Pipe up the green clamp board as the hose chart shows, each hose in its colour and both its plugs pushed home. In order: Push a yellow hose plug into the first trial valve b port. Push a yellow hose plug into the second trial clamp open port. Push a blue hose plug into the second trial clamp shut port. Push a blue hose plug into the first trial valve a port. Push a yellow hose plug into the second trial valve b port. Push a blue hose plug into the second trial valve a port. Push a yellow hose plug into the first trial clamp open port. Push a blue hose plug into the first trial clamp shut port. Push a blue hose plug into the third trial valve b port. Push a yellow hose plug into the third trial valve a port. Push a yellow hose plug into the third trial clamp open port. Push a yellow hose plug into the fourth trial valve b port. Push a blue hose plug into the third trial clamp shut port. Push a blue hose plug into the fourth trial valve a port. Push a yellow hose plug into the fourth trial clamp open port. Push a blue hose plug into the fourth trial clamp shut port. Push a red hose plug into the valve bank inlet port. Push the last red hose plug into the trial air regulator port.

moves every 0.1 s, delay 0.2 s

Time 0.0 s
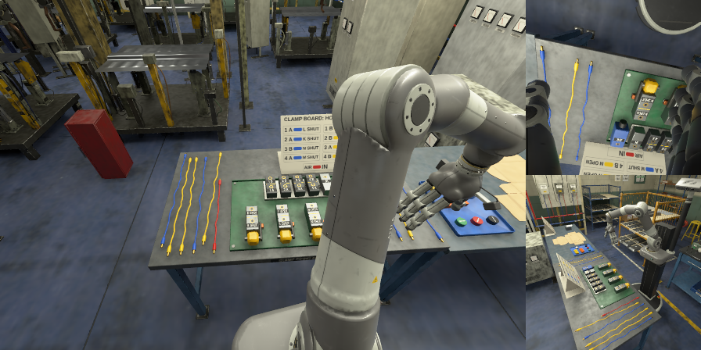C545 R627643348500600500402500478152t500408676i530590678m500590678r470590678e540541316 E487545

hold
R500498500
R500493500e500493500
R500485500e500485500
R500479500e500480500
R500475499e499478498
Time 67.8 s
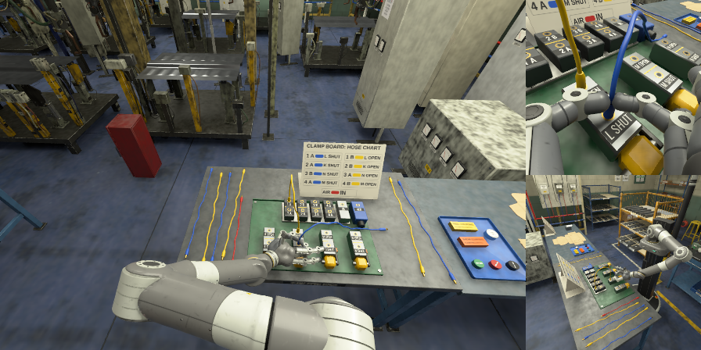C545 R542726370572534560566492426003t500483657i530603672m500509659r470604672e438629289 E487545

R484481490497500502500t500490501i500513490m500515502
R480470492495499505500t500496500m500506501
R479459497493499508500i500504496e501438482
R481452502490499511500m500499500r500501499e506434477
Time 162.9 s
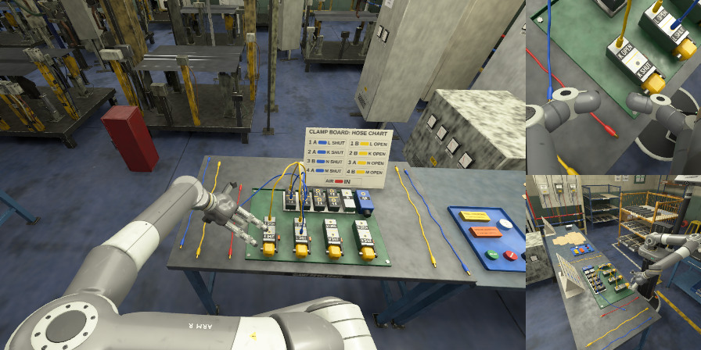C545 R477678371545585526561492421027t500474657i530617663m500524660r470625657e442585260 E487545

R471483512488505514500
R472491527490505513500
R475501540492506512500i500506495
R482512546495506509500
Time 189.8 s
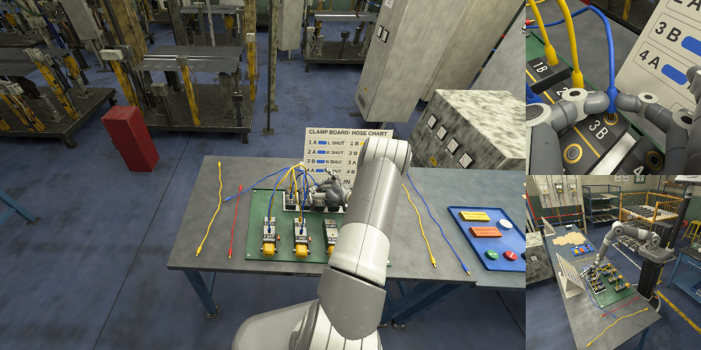C545 R565706431445540573577491563005t500483657i530595676m500511659r470600674e570591346 E487545

hold
hold
hold
hold
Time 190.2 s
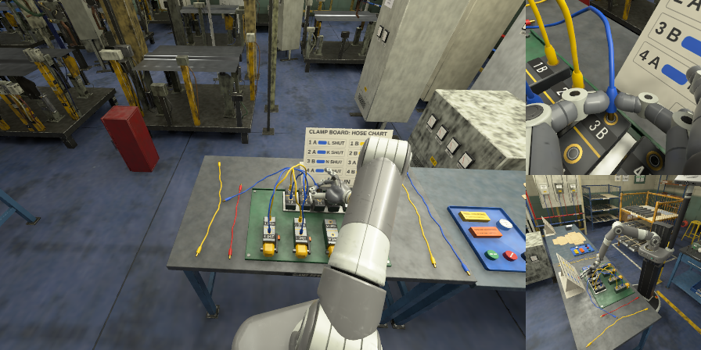C545 R565706431445540573577491563005t500483657i530595676m500511659r470600674e571591346 E487545

hold
R503501497
R505500494
R507501493
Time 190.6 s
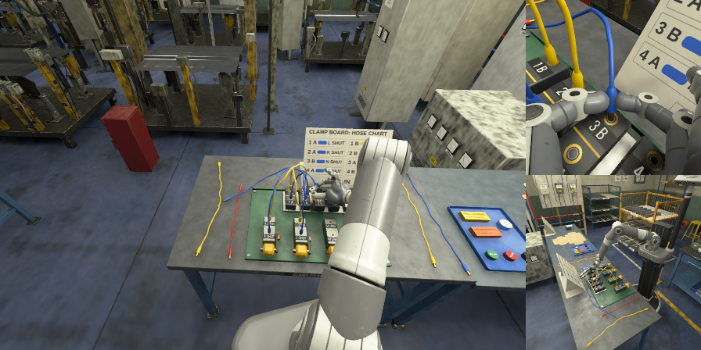C545 R565706431445540573577491563005t500483657i530595676m500511659r470600674e571590346 E487545

R508502492
R508503491
R508503492
R505503495
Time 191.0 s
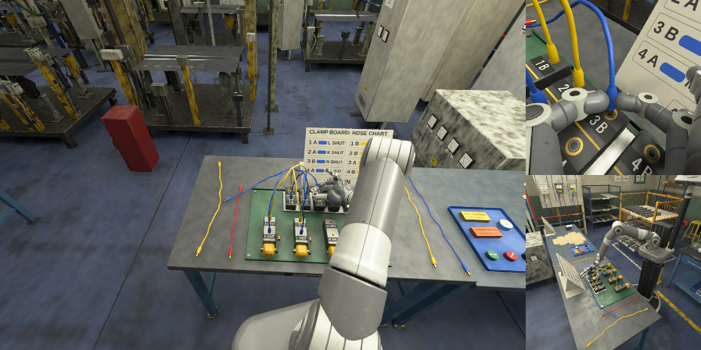C545 R567705429445540573577491563006t500483658i530595676m500511660r470600674e573590345 E487545

R502504497
R499505500
R498506502499500500500
R498505503
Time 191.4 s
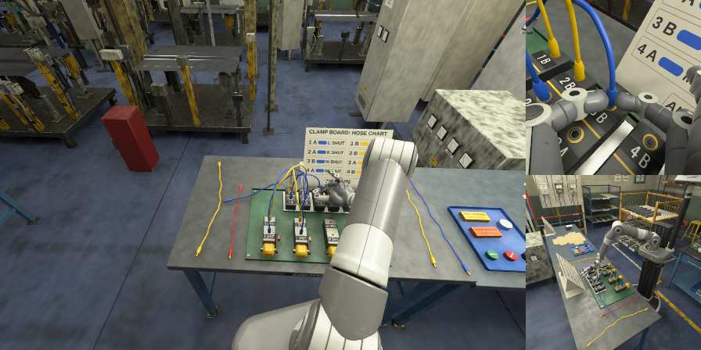C545 R568706428445540573577491563006t500482659i530595676m500511660r470600674e573591345 E487545

R498504502
R498504502
hold
hold
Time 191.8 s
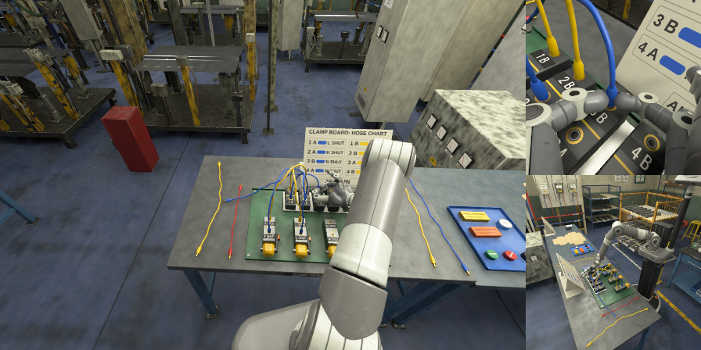C545 R568707428445540573577491563006t500482659i530595676m500511660r470600674e573591346 E487545

R499503502t500506496m500490494
R499501501t500500501m500499500
R498499502t500498500m500501500
R498496502t500497500m500503500
